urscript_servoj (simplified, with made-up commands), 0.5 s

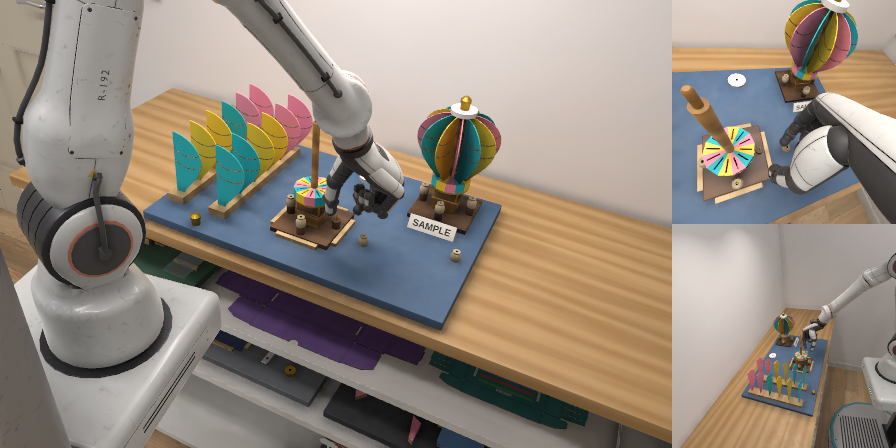R joints 34 10 129 23 18 -9, 509 -210 965, 5 36 -93, 67 -71 -23, 22, tips 21 36 176, 22 97 178, 9 62 105, -14 57 94, -30 55 84. Torso joints 589. Base. Camera -405 -441 1613, 78 21 -59, 30 -95 5
servoj([0.5851, 0.1751, 2.2590, 0.4038, 0.3135, -0.1624])
rq_move(214)
set_thumb([0.021, 0.036, 0.176])
set_index([0.022, 0.097, 0.178])
set_middle([0.009, 0.062, 0.105])
set_ring([-0.014, 0.057, 0.094])
set_little([-0.030, 0.055, 0.084])
set_torso([0.589])
set_base([0.000, 0.000, 0.0000])

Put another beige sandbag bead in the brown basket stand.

servoj([0.7116, 0.2727, 2.2256, 1.0869, 0.4253, -1.1376])
rq_move(215)
set_index([0.021, 0.096, 0.178])
set_little([-0.029, 0.055, 0.084])
